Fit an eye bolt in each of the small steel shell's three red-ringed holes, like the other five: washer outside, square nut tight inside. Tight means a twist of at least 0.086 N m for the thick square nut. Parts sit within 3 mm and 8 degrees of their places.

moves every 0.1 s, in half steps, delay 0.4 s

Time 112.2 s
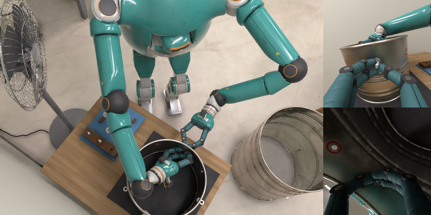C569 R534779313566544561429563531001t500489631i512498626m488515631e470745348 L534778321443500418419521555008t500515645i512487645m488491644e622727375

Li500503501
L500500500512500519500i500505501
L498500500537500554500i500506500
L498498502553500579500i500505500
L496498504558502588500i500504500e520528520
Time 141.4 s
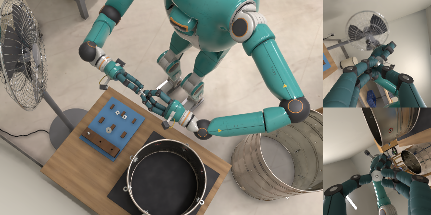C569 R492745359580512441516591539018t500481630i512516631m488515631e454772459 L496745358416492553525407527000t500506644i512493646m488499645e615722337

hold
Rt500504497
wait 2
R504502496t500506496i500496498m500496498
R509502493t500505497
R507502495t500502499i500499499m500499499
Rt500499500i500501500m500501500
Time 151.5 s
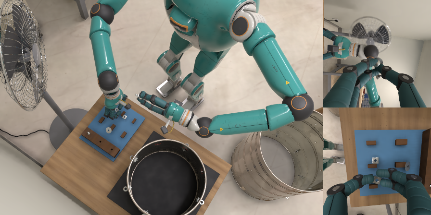C569 R466802361506599486442492419007t500486629i512506629m488513631e450748443 L494739353411493545502401488000t500506644i512493646m488499645e615717337

R487502511500554500500
R487502509500554500500e497506506
R489500509500554500500
R489500509500552500500
R489500509500548500500
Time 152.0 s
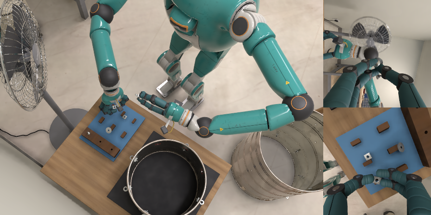C569 R463803364499599485411492456007t500486629i512506629m488513631e449752446 L494739353411493545502401488000t500506644i512493646m488499645e615717337

R491502507500542500500
R493502505500530500500
R496500504500520500500
R498500502500512500500
hold
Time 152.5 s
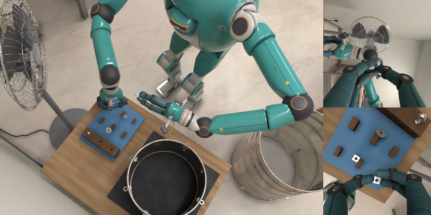C569 R460803366493599487400492498007t500486629i512506629m488513631e450754447 L494739353411493545502401488000t500506644i512493646m488499645e615717337

hold
R500500500500500500500
hold
hold
hold
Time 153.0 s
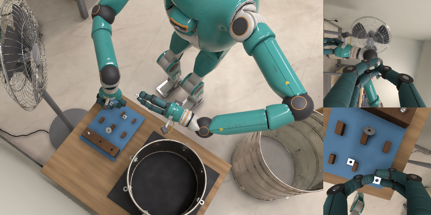C569 R459803367491599488401493516007t500486629i512506629m488513631e450755447 L494739353411493545502401488000t500506644i512493646m488499645e615717337

R500512500500506498500
R500522498502510498500
R500526498502510498500
R500522500500508498500
R500516502
R498510500
R500506498
hold
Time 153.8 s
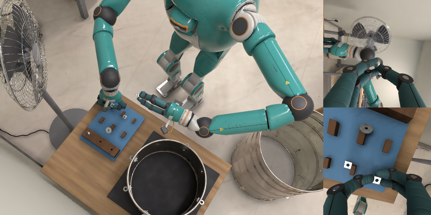C569 R459808366492599489403494522007t500486629i512506629m488513631e452757446 L494739353411493545502401488000t500506644i512493646m488499645e615717337

R500502500
hold
Rt500502499m500496498
Rt500501500m500499500
Rt500499500i500501500m500501500
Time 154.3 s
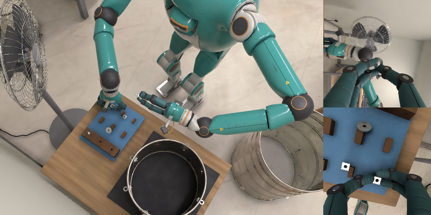C569 R459809366492599489403494523007t500486629i512506629m488513631e452757447 L494739353411493545502401488000t500506644i512493646m488499645e615717337

Rt500498500i500503500m500502500
Rt500496500i500504500m500504500
Rt500495500i500505500m500505500
Rt500494500i500512501m500506500
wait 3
Ri500502500
hold
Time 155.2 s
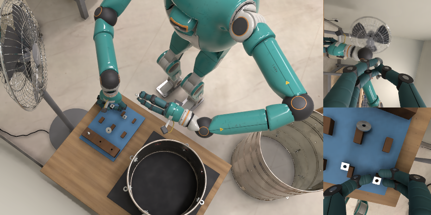C569 R459809366492599489403494523021t500480629i512515630m488519631e452757447 L494739353411493545502401488000t500506644i512493646m488499645e615717337

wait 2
R500498500
R500490500
R500478500
R500466500
R500462500e490478495
R500466500
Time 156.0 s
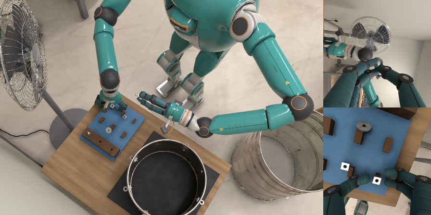C569 R459809366492599489403494523026t500478629i512521630m488521631e452757447 L494739353411493545502401488000t500506644i512493646m488499645e615717337

R500474500
R500488500
R500496500
hold
hold
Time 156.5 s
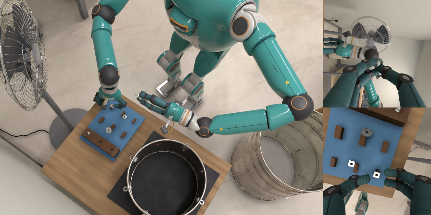C569 R459801366492599489403494523026t500478629i512521630m488521631e450753446 L494739353411493545502401488000t500506644i512493646m488499645e615717337

R502500504494500503500t500502500i500499500m500499499
R503502506483500508500t500506498i500496499m500495498
R503504510475498512500t500502500i500499500m500499500
R503502514466498515500t500505498i500496498m500495498
R506504517460500518500t500500502i500499501m500499501
R508506519458500520500t500502499i500497499m500497499
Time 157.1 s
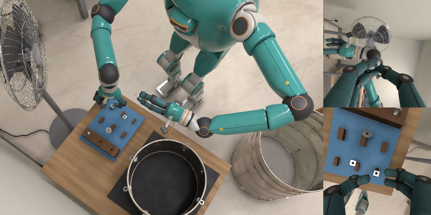C569 R459799367490598486403493523025t500479629i512521630m488521630e449755449 L494739353411493545502401488000t500506644i512493646m488499645e615717337

R506506517460498518500t500498501i500500501m500501501
R507504515464498515500
R505502511473500511500m500501501e496522544
R503502508481500508500
hold
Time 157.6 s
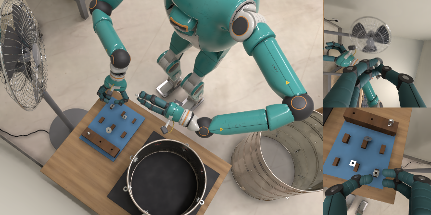C569 R460800370476585454404487525017t500483628i512517630m488517630e445766466 L494739353411493545502401488000t500506644i512493646m488499645e615717337

R500502502498500502500
hold
hold
hold
hold
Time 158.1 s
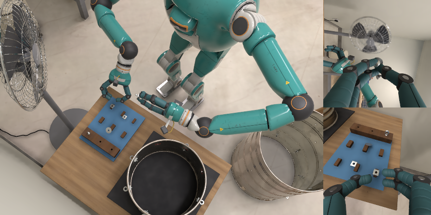C569 R461800372471574439405485527020t500481629i512517630m488518630e444770473 L494739353411493545502401488000t500506644i512493646m488499645e615717337

hold
R499514490498498500500
R496528480498496498500
R492534477
R492528477500498500500
R494522481
R495514487
R497508494
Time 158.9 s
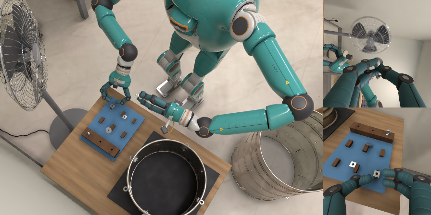C569 R461804369472573438405485526020t500481629i512517630m488518631e446771473 L494739353411493545502401488000t500506644i512493646m488499645e615717337

hold
hold
Rt500504500i500496500m500496500
Rt500505500i500495500m500495500
Rm500495500
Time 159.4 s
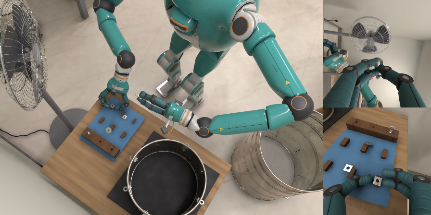C569 R459808366472573438404485525020t500481629i512518630m488518631e447772471 L494739353411493545502401488000t500506644i512493646m488499645e615717337

Rt500504500i500495500m500495500
Rt500498500i500495500m500500499
Ri500495500m500500499
Ri500495500
Ri500495500
Rt500502500i500500499
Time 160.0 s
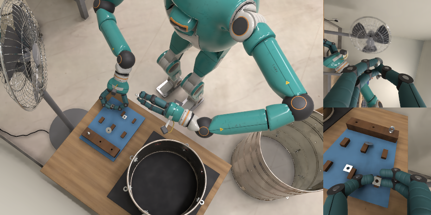C569 R460808366472573438404485525010t500486629i512512630m488513631e447772471 L494739353411493545502401488000t500506644i512493646m488499645e615717337

Rt500504499i500500499m500498499
Ri500500499m500497499
hold
hold
R500492500
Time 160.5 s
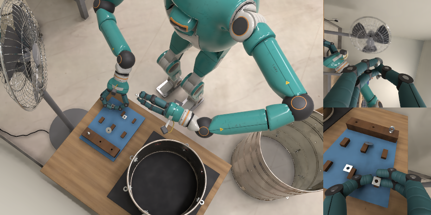C569 R459808366472573438404485525010t500483629i512506630m488514630e447772471 L494739353411493545502401488000t500506644i512493646m488499645e615717337

R500484500
R500476500e490488495
R500472500e488486495
R500468500e491486493
R500460500500500498500e491484491
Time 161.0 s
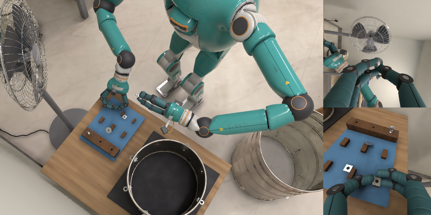C569 R459807366472573438404485525007t500486629i512506629m488514630e447771471 L494739353411493545502401488000t500506644i512493646m488499645e615717337

R496448496501504486500e489478487
R493436491503510474500e490474479
R487424487503516464500e491468471
R485420485506518458500e491466467
R486416483506518454500e494462463
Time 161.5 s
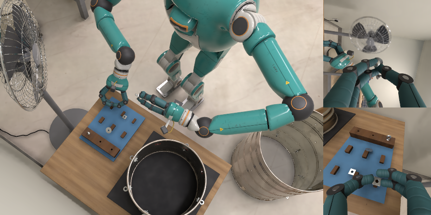C569 R459798366473574438404487526007t500486629i512506629m488514630e444767469 L494739353411493545502401488000t500506644i512493646m488499645e615717337

R485416485507518452500e496462463
R485416485504518454500e498460464
R485418485504518454500
R486418483504518454500
R485420485506518454500
